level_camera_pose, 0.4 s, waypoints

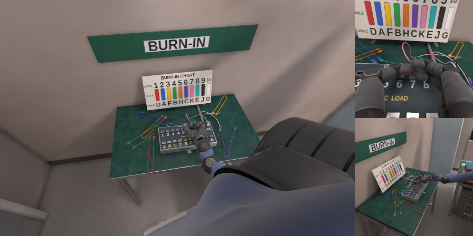R 104 860 656, -12 43 90, 99 0 13, 1, tips 0 -15 159, 15 3 159, -15 14 162. Base. Head -35 50. Camera 952, 0 77 64, 100 0 0
R526715414488543590599500513001t500500500i500500500m500500500 B500500500 E500500

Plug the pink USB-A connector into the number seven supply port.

R526716414488543589599500513000t500509495i500495497m500491494 E501500
